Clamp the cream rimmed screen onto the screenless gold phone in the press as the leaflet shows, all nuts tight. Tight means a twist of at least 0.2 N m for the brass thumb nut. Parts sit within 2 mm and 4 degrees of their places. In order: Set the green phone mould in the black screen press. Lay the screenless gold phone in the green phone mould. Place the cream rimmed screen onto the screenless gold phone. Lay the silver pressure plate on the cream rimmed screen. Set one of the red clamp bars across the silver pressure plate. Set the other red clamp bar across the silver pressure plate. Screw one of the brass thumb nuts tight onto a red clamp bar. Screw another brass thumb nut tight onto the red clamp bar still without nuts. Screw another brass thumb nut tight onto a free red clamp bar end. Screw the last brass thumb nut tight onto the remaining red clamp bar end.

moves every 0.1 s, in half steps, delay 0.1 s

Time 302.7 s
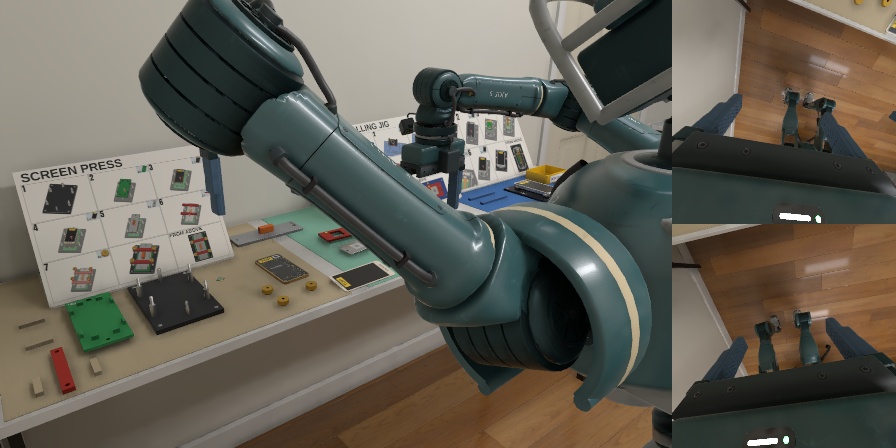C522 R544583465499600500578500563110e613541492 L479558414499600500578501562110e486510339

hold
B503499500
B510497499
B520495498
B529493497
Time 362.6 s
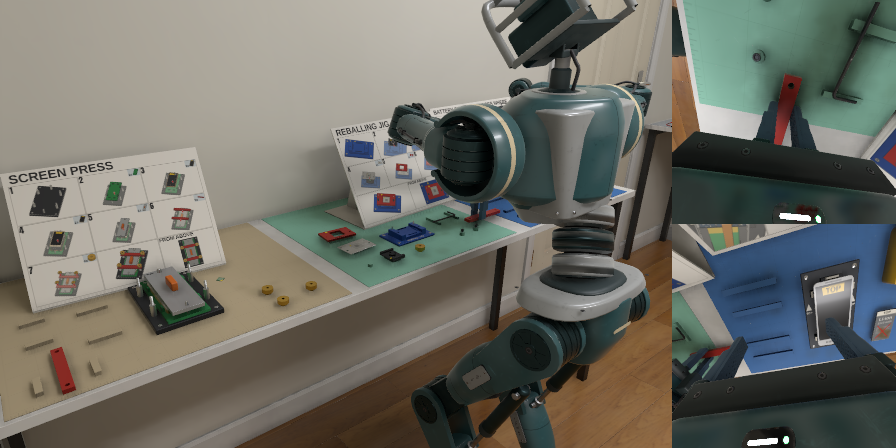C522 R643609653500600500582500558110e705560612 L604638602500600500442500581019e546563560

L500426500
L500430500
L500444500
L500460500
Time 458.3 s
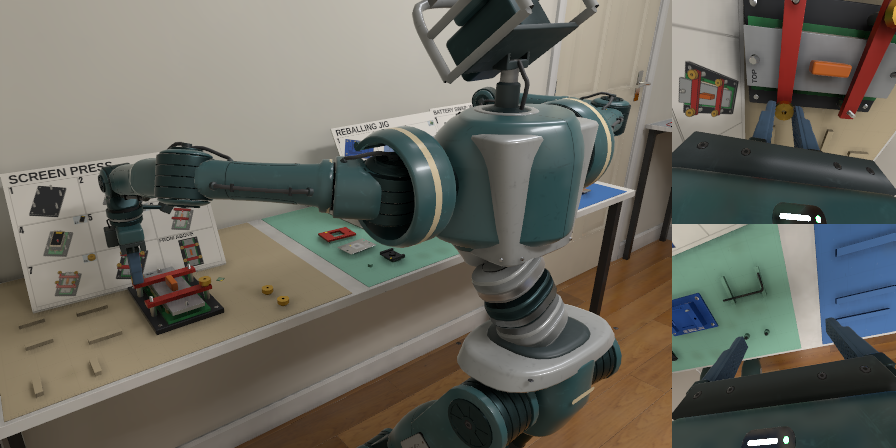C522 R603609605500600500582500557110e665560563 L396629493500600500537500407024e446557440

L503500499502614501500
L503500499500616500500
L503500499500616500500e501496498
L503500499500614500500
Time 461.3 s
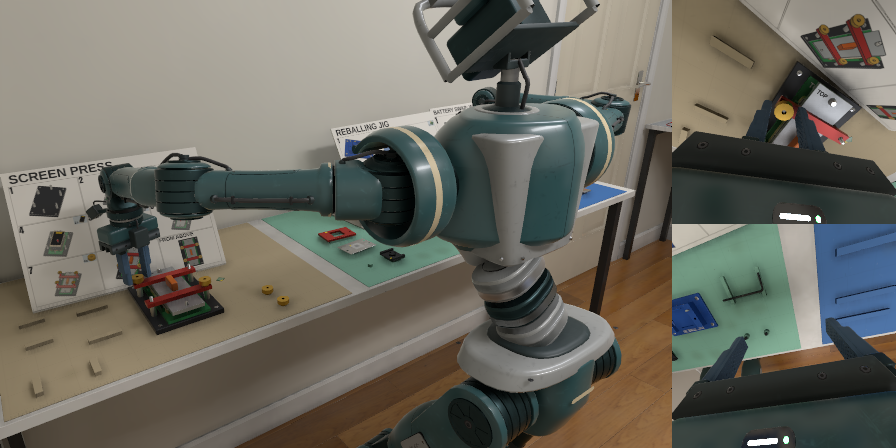C522 R603609605500600500582500557110e665560563 L396629493500600500558500582034e446562439

L532450498500476500500
L560452496500456500500
L581468493500438500500
L597490492500426500500
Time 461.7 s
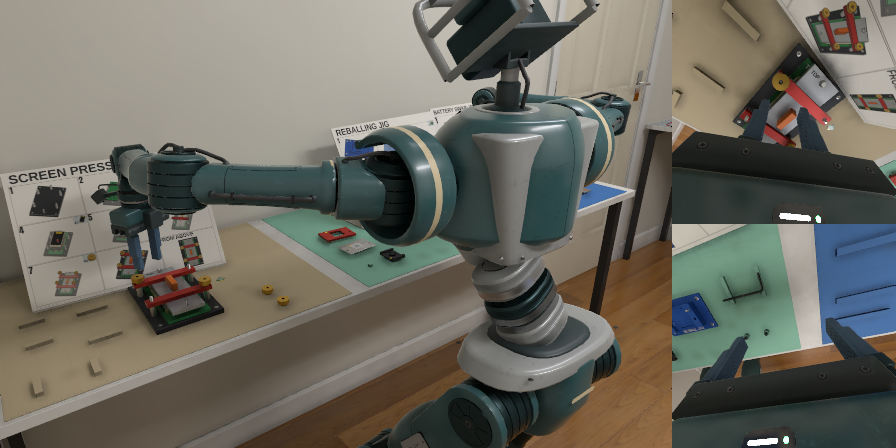C522 R603609605500600500582500557110e665560563 L406618493500600501536499593039e446557432

L602500491498424499500
L605500491499424497500
L605500491501422498500
L604502492500422500500
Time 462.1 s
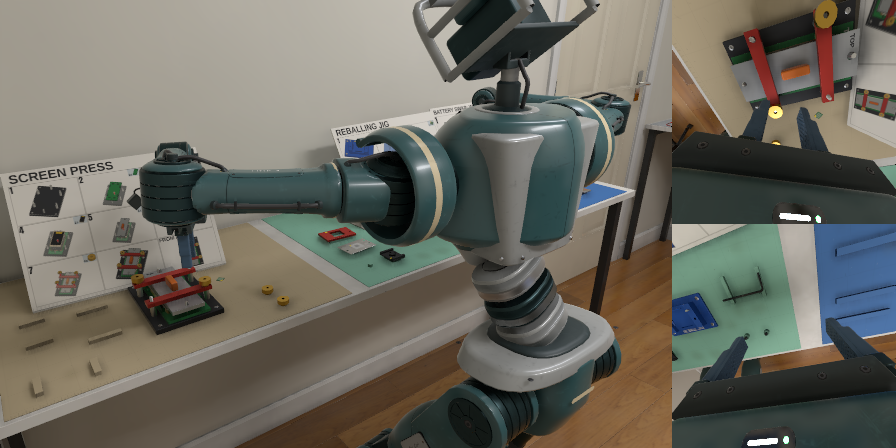C522 R603609605500600500582500557110e665560563 L428618491499600500479499598039e448556420

L604502492498422499500e505494480
L604500492499422497500
L605500491501422498500
L603502490501424498500
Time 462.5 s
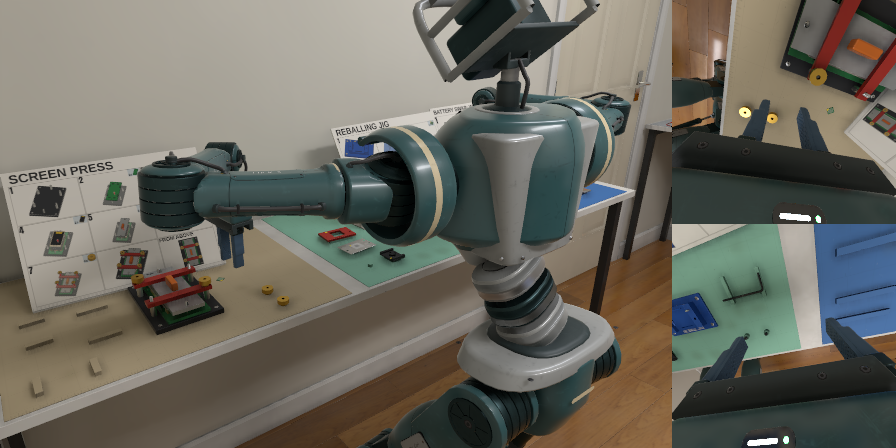C522 R603609605500600500582500557110e665560563 L451618490499600500428499569039e449556415

L601504493499426497500
L592508493498432499500
L560530496500454500500
L528550498501478498500
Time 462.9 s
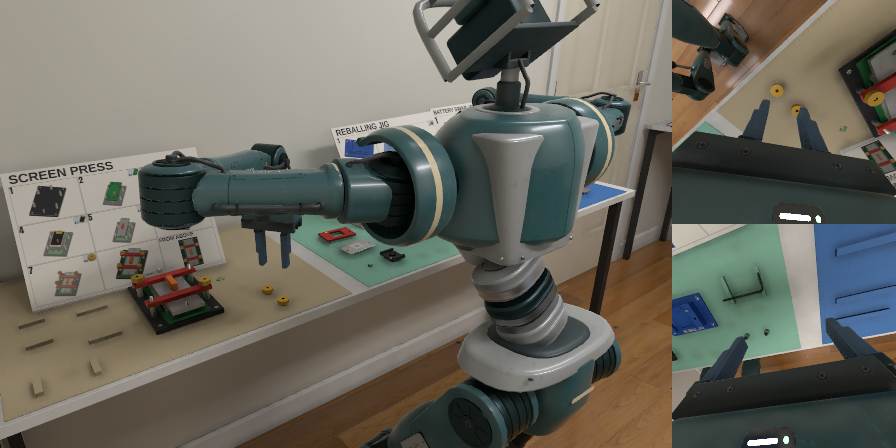C522 R604609605500600500582500557110e665560563 L472619488499600500403499524039e448556417

L509550500
L502538501500498500500e498502513
L500524500
L500510500
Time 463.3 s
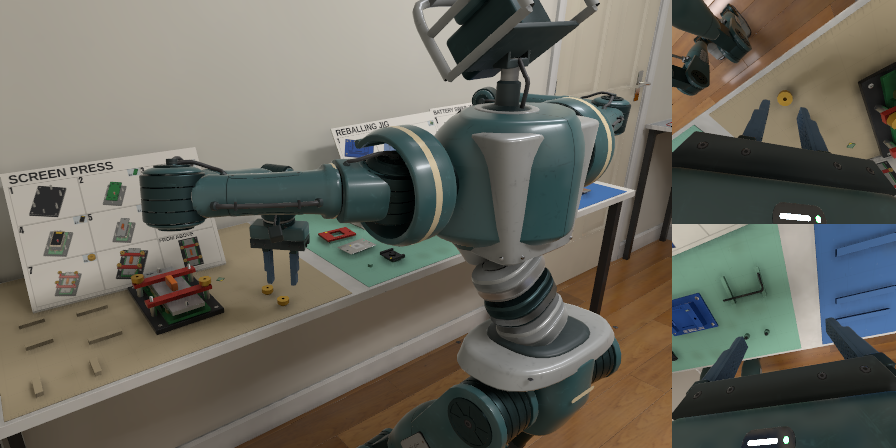C522 R603609605500600500582500557110e665560563 L474629488500600500402500518039e448558420

L500504500
hold
hold
L500502500500510500500
L498508499498520499500
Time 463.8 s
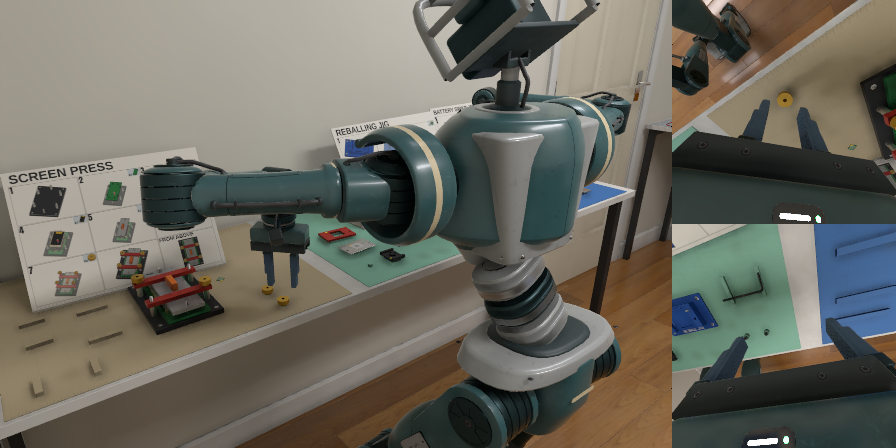C522 R603609605500600500582500557110e665560563 L474630488500600500402500518039e447558420

L497516501498528499500
L499524502501530498500
L500532500501520498500
L498536499
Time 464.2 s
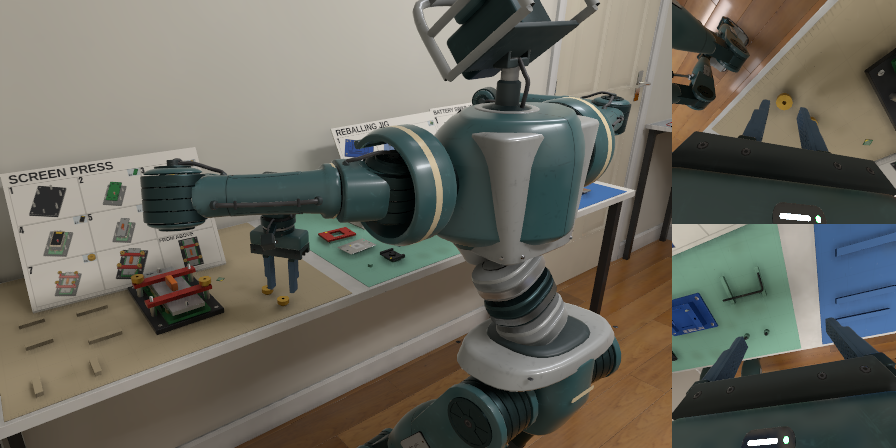C522 R603609605500600500582500557110e665560563 L474634488500600500407500536039e447559421

L500530500
L500522500
L500512500
L500506500
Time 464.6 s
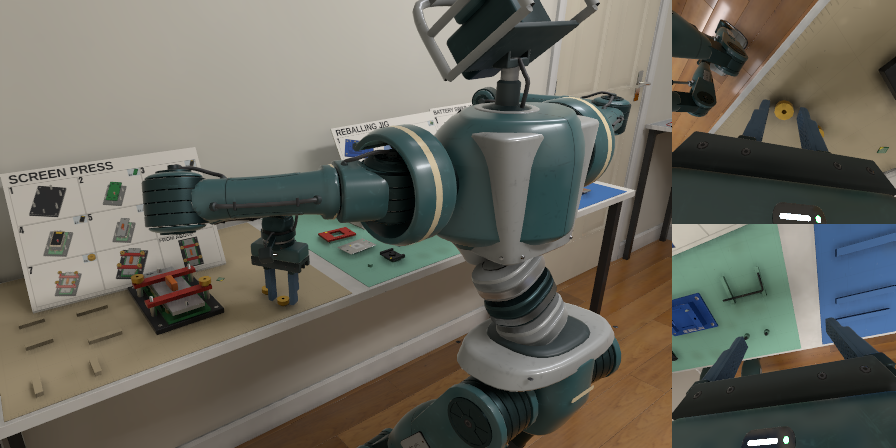C522 R603609605500600500582500557110e665560563 L473640488501600500408501539039e447561423

L500504500
hold
hold
hold
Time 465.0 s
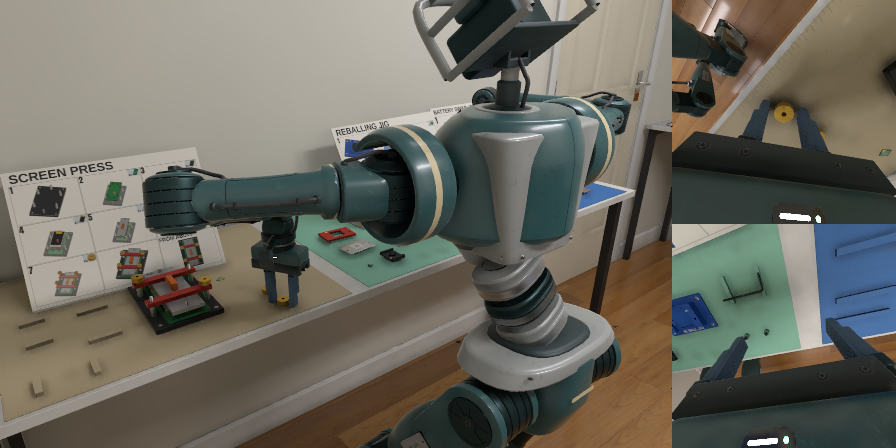C522 R603609605500600500582500557110e665560563 L473641488501600500408501539039e447562423

L500498500500500500461
hold
L500500500
hold
hold
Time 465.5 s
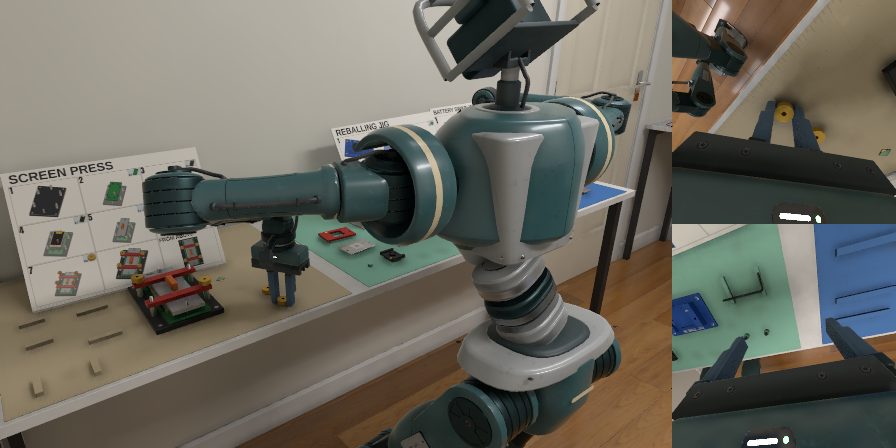C522 R603609605500600500582500557110e665560563 L473641488501600500408501539025e447562423

hold
L500490500
L500474500
L499450502
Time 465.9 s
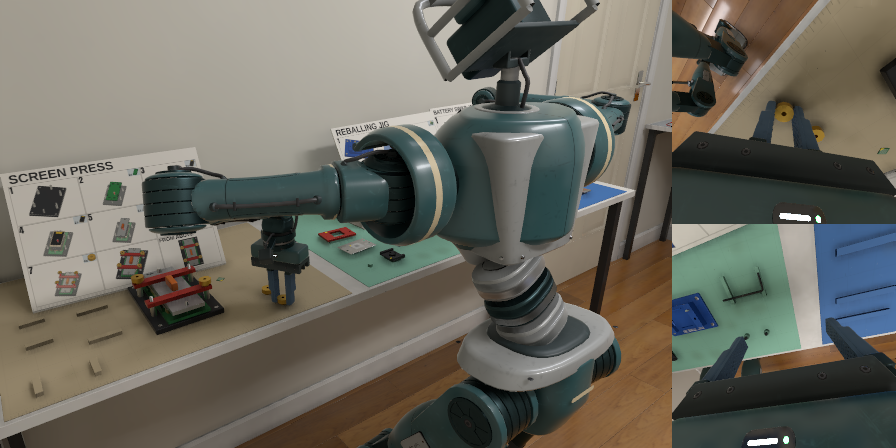C522 R603609605500600500582500557110e665560563 L473639488501600500408501539024e447561423

L499428502
L494420504500488500500
L483422507499468502500e503472493
L472438511499448502500
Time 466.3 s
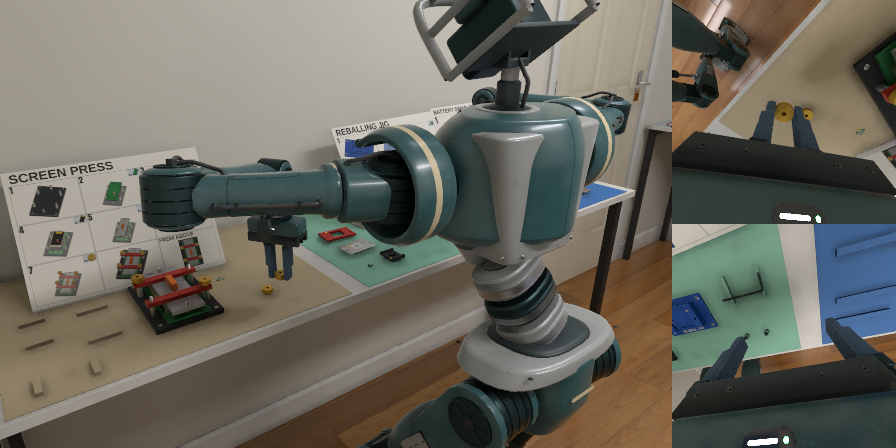C522 R603609605500600500582500557110e665560563 L472624489500600500405500532024e448558419

L464466514500434500500
L461488517500426500500
L461496517500424500500
L461496517499426502500
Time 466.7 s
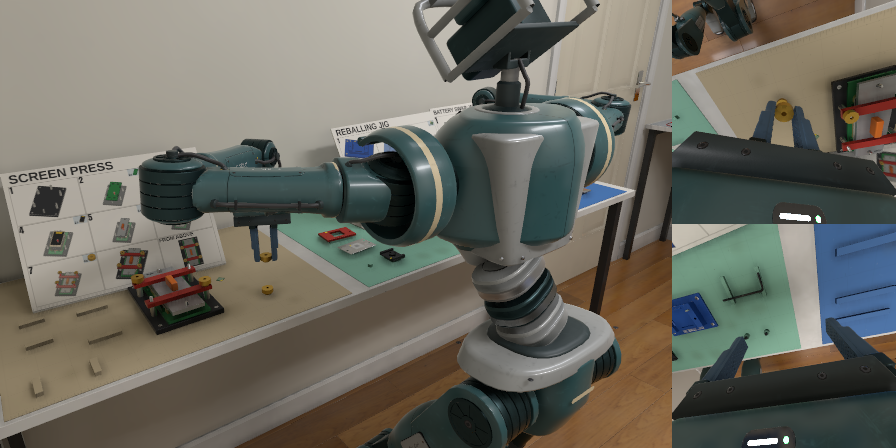C522 R603609605500600500582500557110e665560563 L465617492501600500402501481024e448555419

L459496516499426502500
L461496517499424502500e498490513
L461496517500424500500
L461494517500426500500
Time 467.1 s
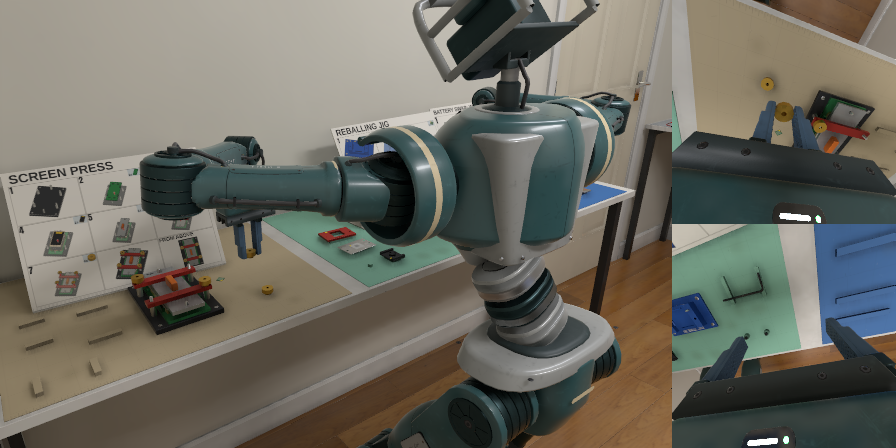C522 R603609605500600500582500557110e665560563 L456616495500600500428500430024e448554421

L461494517499426502500
L461494517499424502500
L461496517501424503500
L461496517501426503500e498494517
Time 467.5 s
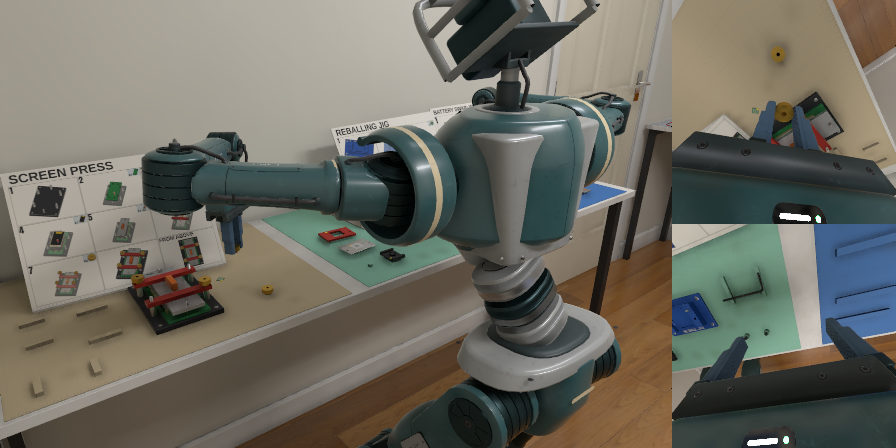C522 R603609605500600500582500557110e665560563 L447615499500600500479500402024e447554424

L461496517500426500500e499490515
L461494517500424500500e498494521
L459494516499424502500e498494521
L459496516499426502500e499494520
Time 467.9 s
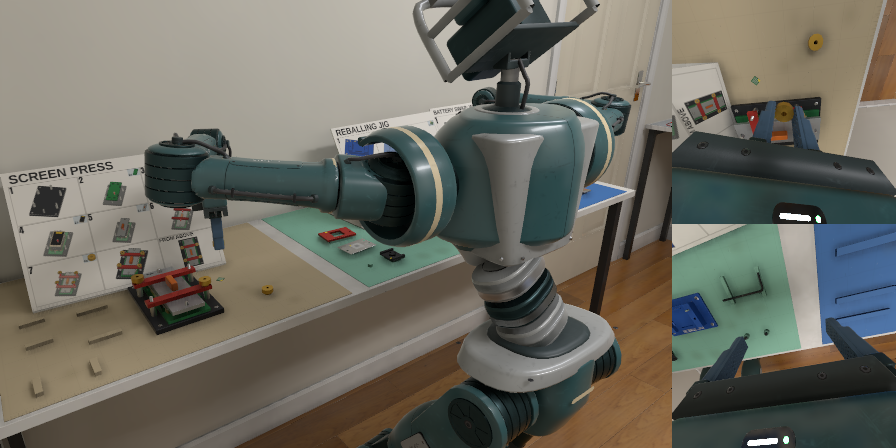C522 R603609605500600500582500557110e665560563 L438614503500600500536500407024e447553428

L461496517502424501500e498498521
L461494517502424501500e499498520
L461494517499424502500e500492527
L461496517499426502500
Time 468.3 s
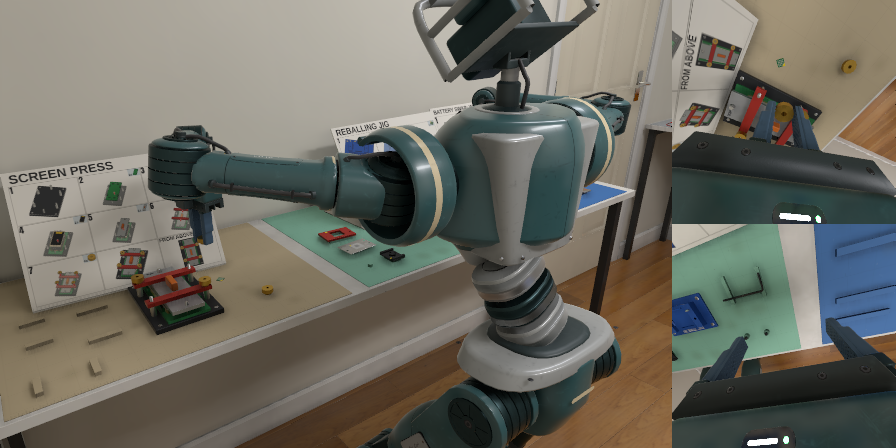C522 R603609605500600500582500557110e665560563 L429613506500600500581500442024e446552433

L461496517500426500500
L464498514500432500500
L470502512501444503500
L480512508501462503500
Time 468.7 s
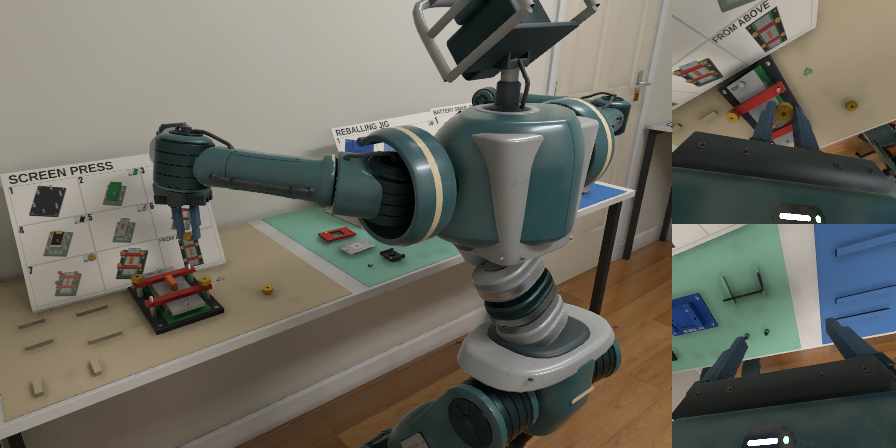C522 R603609605500600500582500557110e665560563 L421612509500600500600500492024e447551439

L492524503500482500500
L499528502
L500524500
L500518500
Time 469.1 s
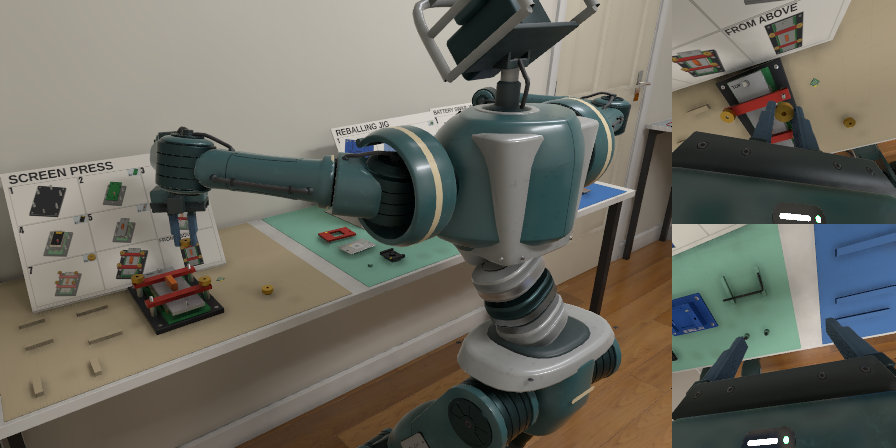C522 R603609605500600500582500557110e665560563 L419617510500600500600500505024e446553442

L500512500
L500506500
hold
hold
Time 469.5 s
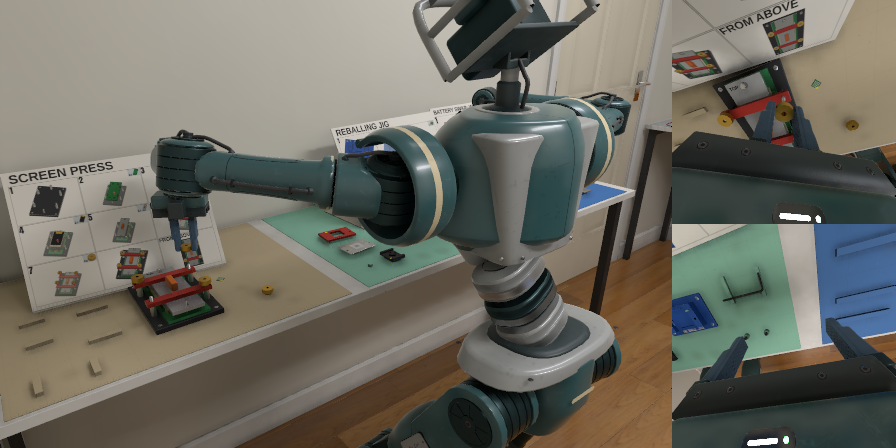C522 R603609605500600500582500557110e665560563 L419620510500600500600500504024e446554442

L500500500
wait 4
L501510498
L501520498
L499526497502500501500
L498526499
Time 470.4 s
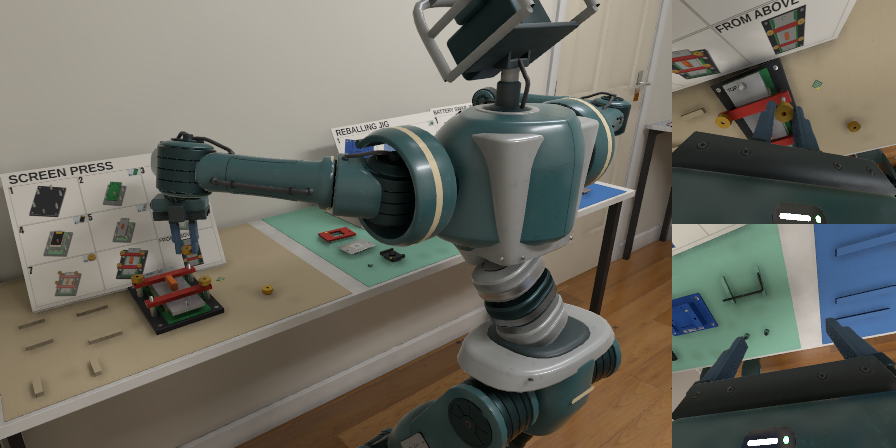C522 R603609605500600500582500557110e665560563 L419622510500600500600500504024e446555442

L501522498
L502516501
L500512500
L500510500
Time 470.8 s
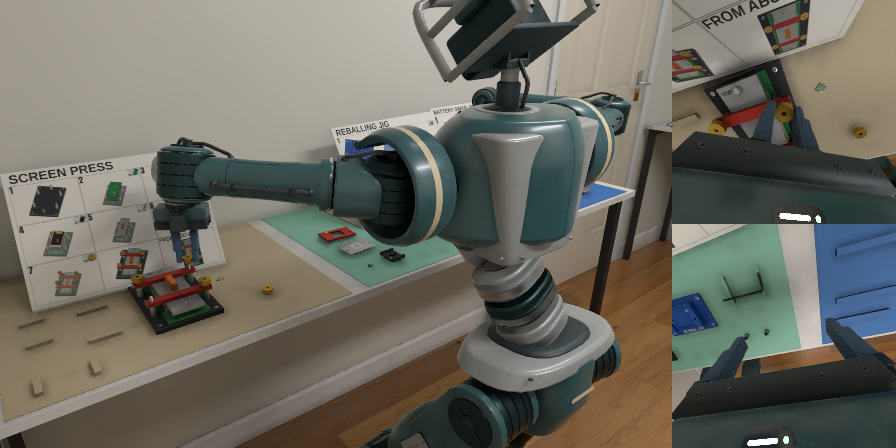C522 R603609605500600500582500557110e665560563 L419627510500600501600500504024e446556441

L500510500
L500510500
hold
hold
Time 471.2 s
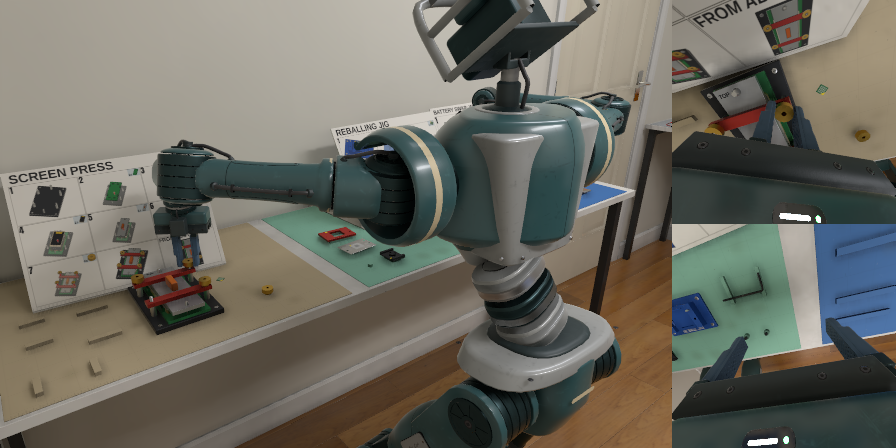C522 R603609605500600500582500557110e665560563 L419629510499600501600501504024e446557442

L500502500500548500500
L500502500500598500500e500500500
L500502500500616500500
L500502500500616500500
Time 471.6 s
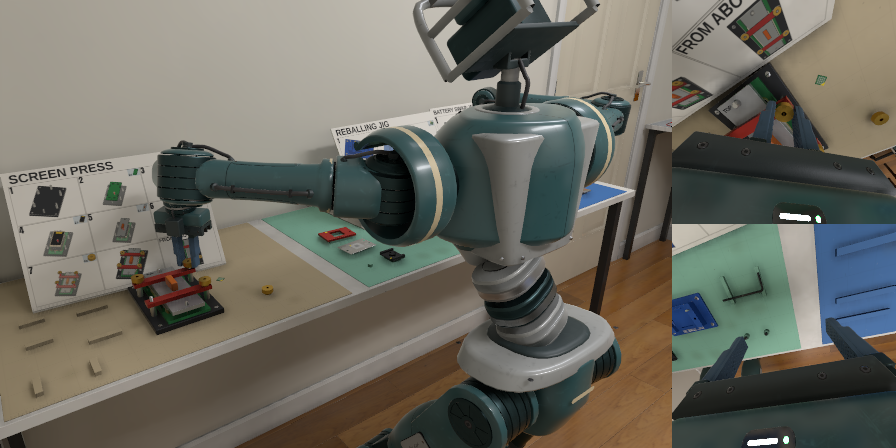C522 R604609605500600500582500557110e665560563 L419629510500600501595501468024e446557442

L500502500500616500500
L500502500500616500500
L500502500500616500500e500500500
L500502500500616500500
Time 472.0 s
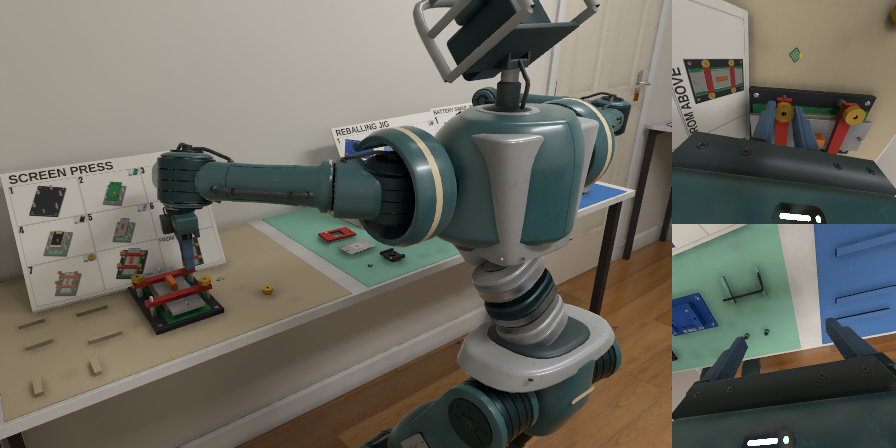C522 R603609605500600500582500557110e665560563 L419629510500600501535501406024e446559441

L500502500499618502500
L500502500499618502500
L500502500500616500500
L500502500500616500500e501500498
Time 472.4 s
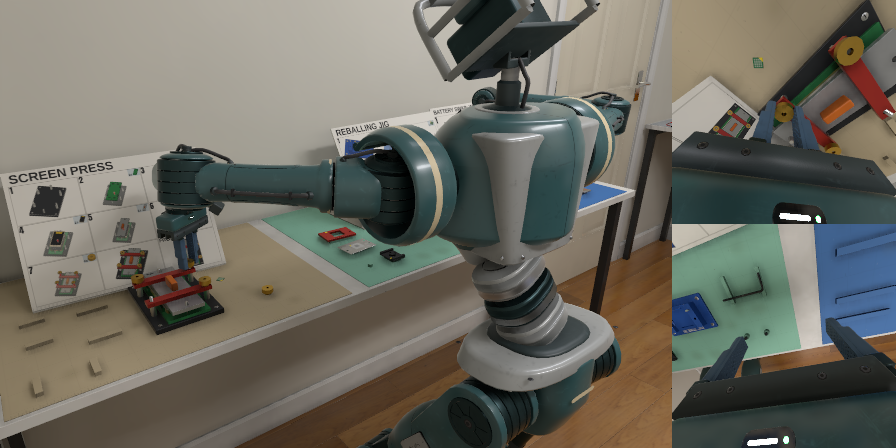C522 R603609605500600500582500557110e665560563 L419629510500600501449500414024e446559441

L500502500500616500500
L502502501500616500500
L502502501500616500500
L502502501500618500500e501500498
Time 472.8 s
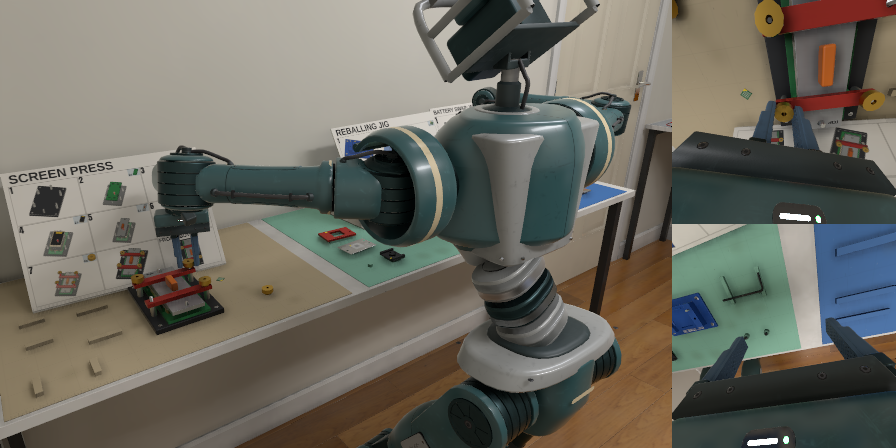C522 R603609605500600500582500557110e665560563 L419629510500600501401500486024e446560441

L502502501502618501500
L502502501502616501500
L502502501500616500500
L502502501500616500500e501498503
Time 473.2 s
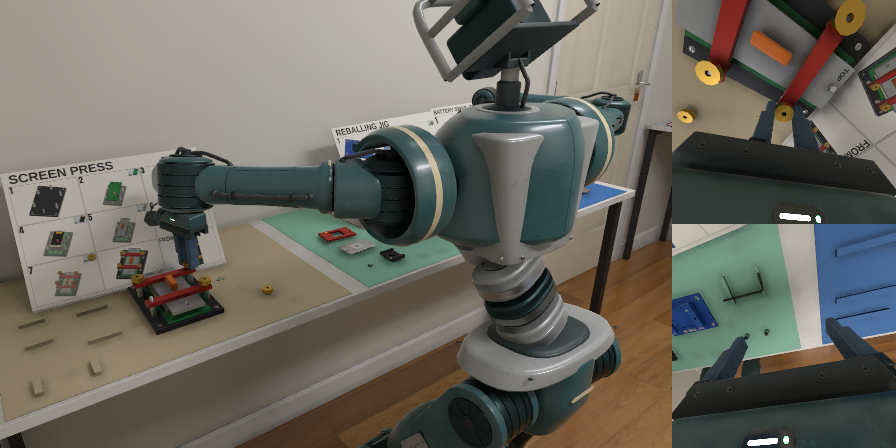C522 R603609605500600500582500557110e665560563 L419629510500600501427500568024e446560441

L502502501502618501500
L502502501500618500500
L502502501500618500500
L502502501502616501500
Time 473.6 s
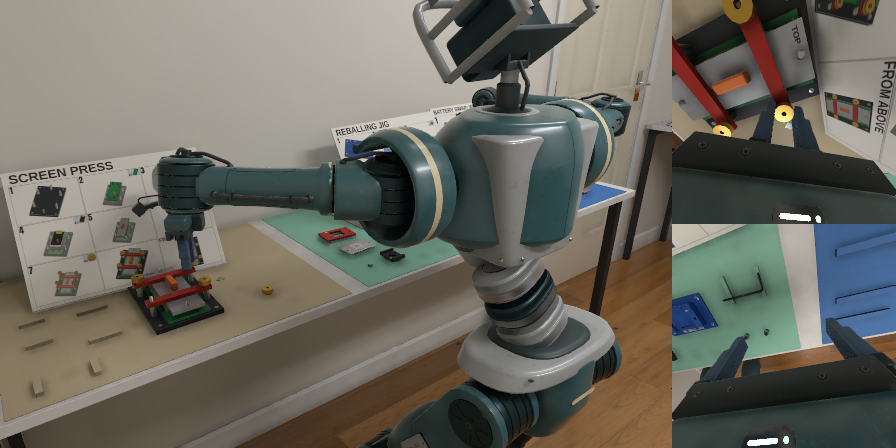C522 R603609605500600500582500557110e665561563 L419629510500600500507500600024e446560441

L502502501500616500500e501498498
L502502501500608500500
L502502501500566500500
L502502501500524500500
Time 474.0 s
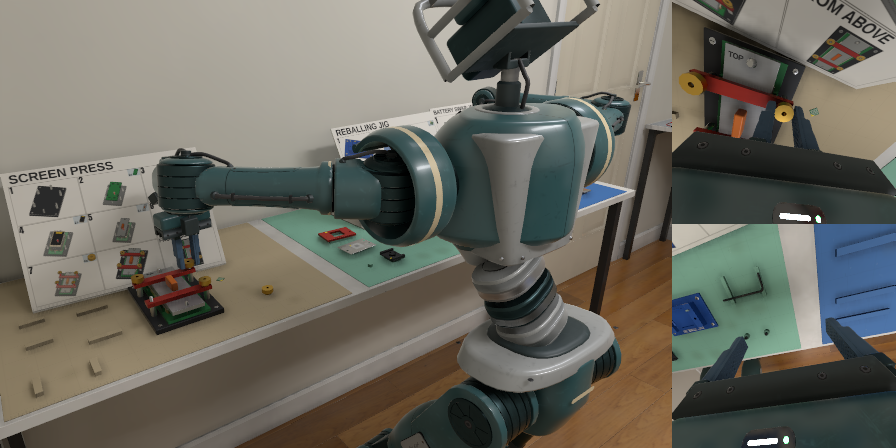C522 R603609605500600500582500557110e665560563 L419629510500600501580500559024e446561441

hold
hold
L502502501500500500510
L502502501500500500509
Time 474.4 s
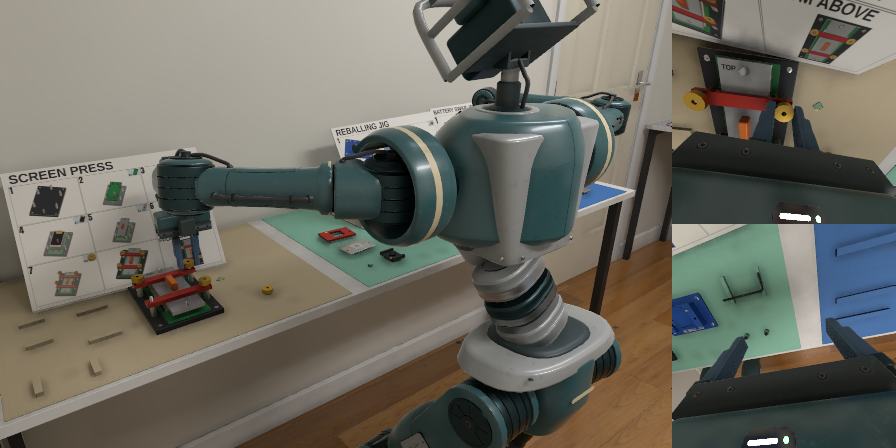C522 R603609605500600500582500557110e665560563 L419629510500600501586500550024e446561441

hold
hold
L498498499500490500500
L498498499500450500500
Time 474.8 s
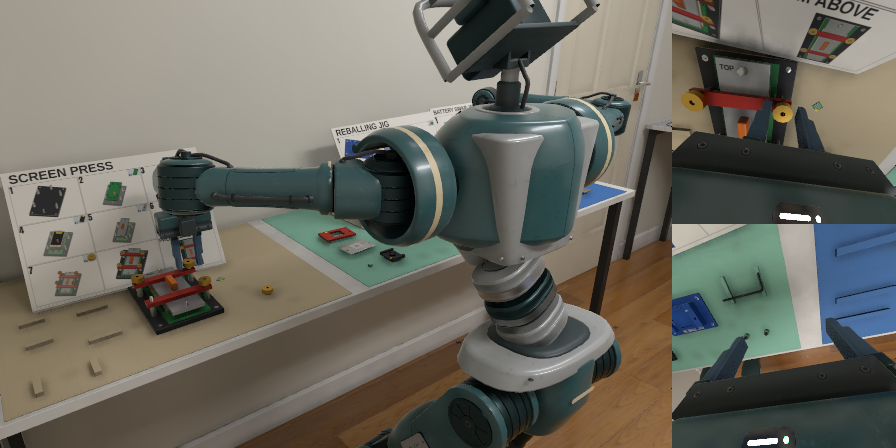C522 R603609605500600500582500557110e665560563 L419629510500600501587500550033e446561441

L500500500500406500500
L500500500500386500500
L500500500500382500500e501492503
L500500500500382500500
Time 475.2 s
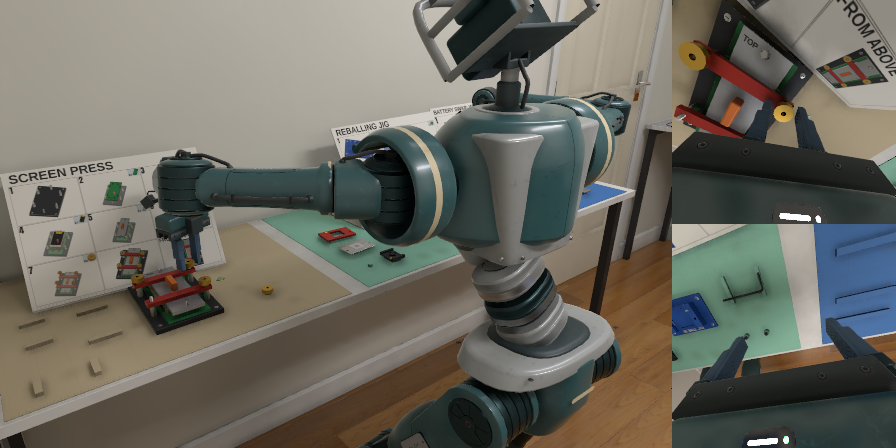C522 R603609605500600500582500557110e665560563 L419629510500600500543500590033e446561441

L500498500500384500500
L500500500501384498500
L500500500502382501500
L500500500500382500500
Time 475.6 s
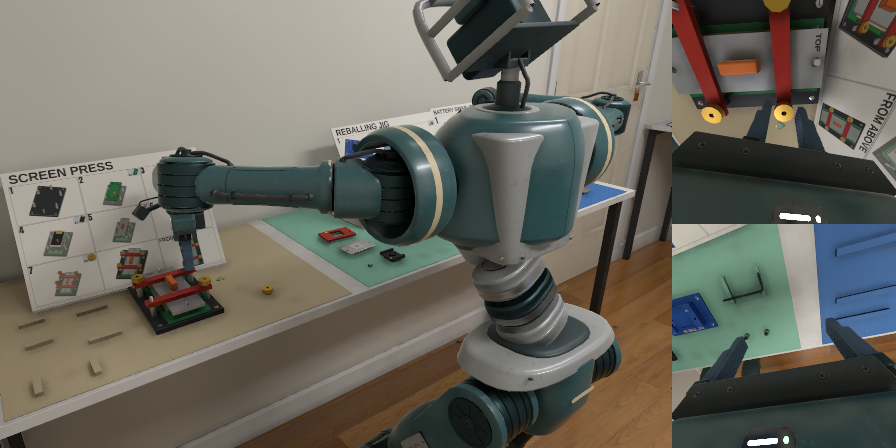C522 R603609605500600500582500557110e665560563 L419629510500600500456500590033e446560441

L500498500500382500500e501490503
L500500500500382500500
L500500500500384500500
L498500499500384500500
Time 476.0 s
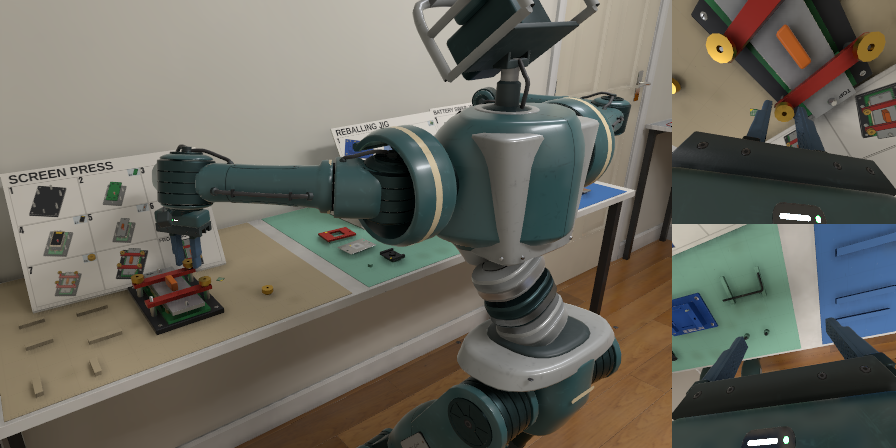C522 R603609605500600500582500557110e665560563 L419629510500600501402500521033e446559441

L498500499500384500500
L500500500500382500500
L500500500500382500500
L500500500500384500500e501494498
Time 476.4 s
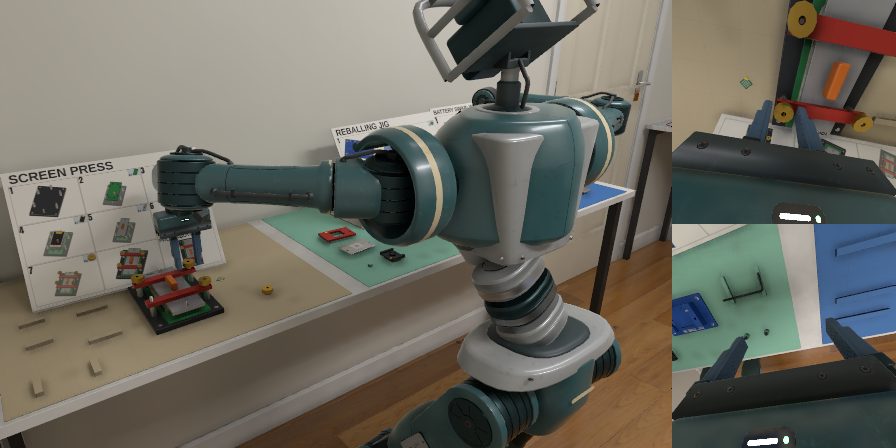C522 R603609605500600500582500557110e665560563 L419629510500600501422500437033e446559441

L500500500500382500500
L500498500500382500500
L500500500500388500500e501492503
L500500500500408500500
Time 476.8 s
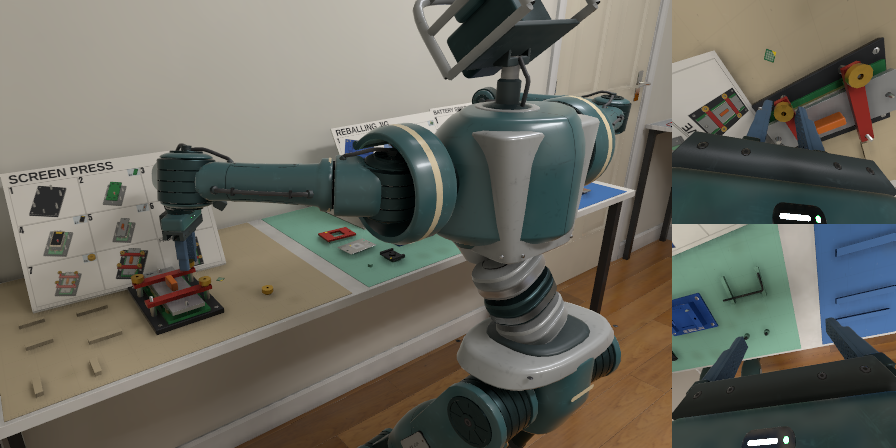C522 R603609605500600500582500557110e665559563 L419629510500600501500501400033e446559441

L500498500500434500487
L500500500500464500500
hold
hold
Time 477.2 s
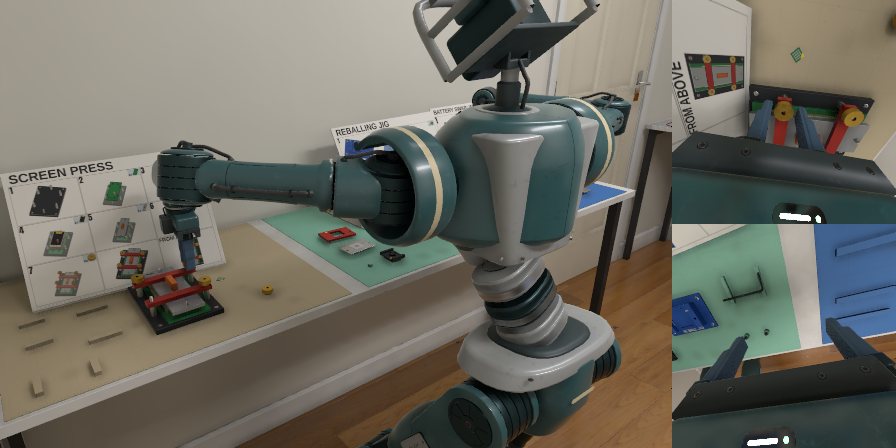C522 R603609605500600500582500557110e665560563 L419629510500600501550501414033e446558442

L500500500
hold
hold
hold
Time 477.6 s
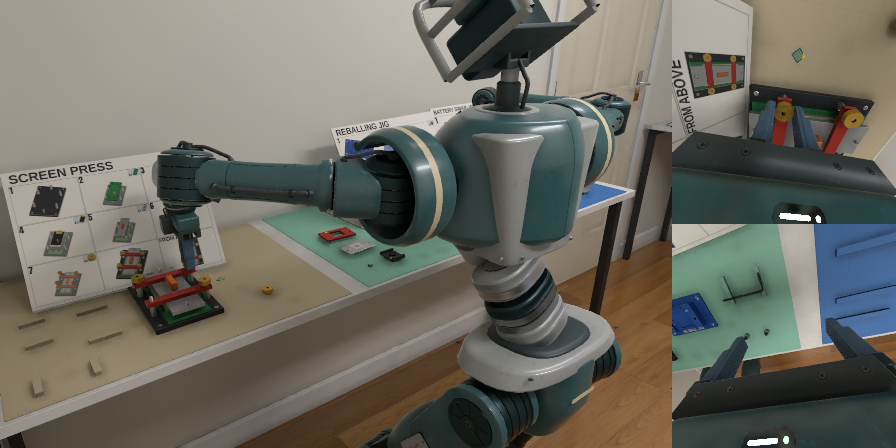C522 R603609605500600500582500557110e665560563 L419629510500600501551501414025e446558442

L501500498500508500500
L501500498500548500494
L501500498500590500500
L501500498500608500500
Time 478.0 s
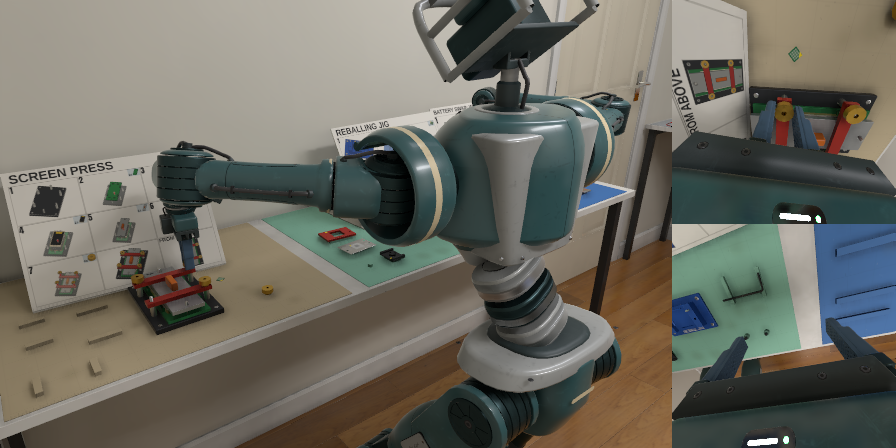C522 R603609605500600500582500557110e665560563 L419629510500600501536501407024e446558441

L501500498500612500500
L501500498500614500500
L501500498500614500500e500498500
L501500498500612500500
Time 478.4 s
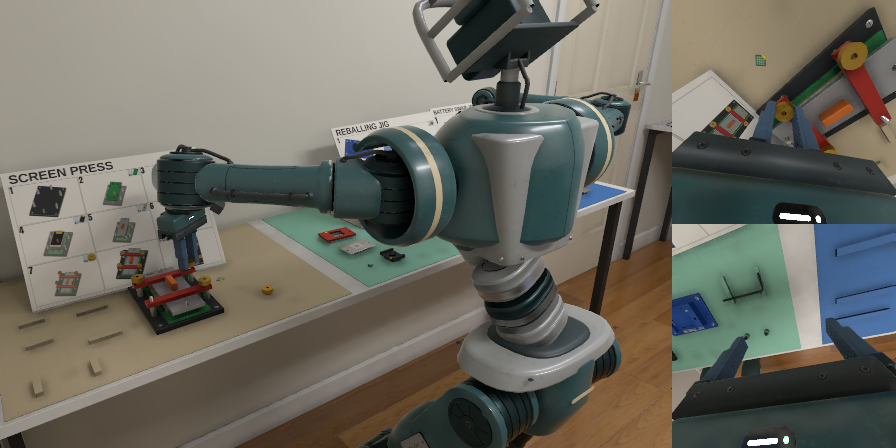C522 R603609605500600500582500557110e665560563 L419629510500600501455501411024e446559441

L501500498500612500500
L501500498500614500500
L501500498500614500500
L499498497500612500500
